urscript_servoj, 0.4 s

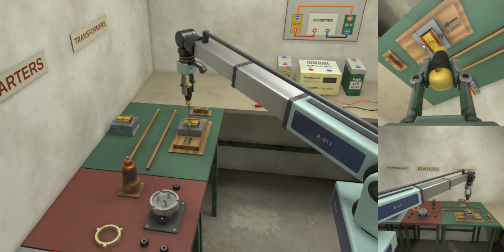R joints 46 96 224 225 0 -97 166, 680 -647 266, 0 0 -100, 52 85 0, 33. Torso joints 701. Base. Camera 388 666 890, 19 -84 -51, -98 -20 -3
servoj([0.7989, 1.6842, 0.224, 0.225, 0.0010, -1.6858, 2.8886])
rq_move(169)
set_torso([0.701])
set_base([0.000, 0.000, 0.0000])

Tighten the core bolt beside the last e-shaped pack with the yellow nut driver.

servoj([0.7980, 1.6911, 0.224, 0.225, -0.0001, -1.6921, 2.0799])
rq_move(254)
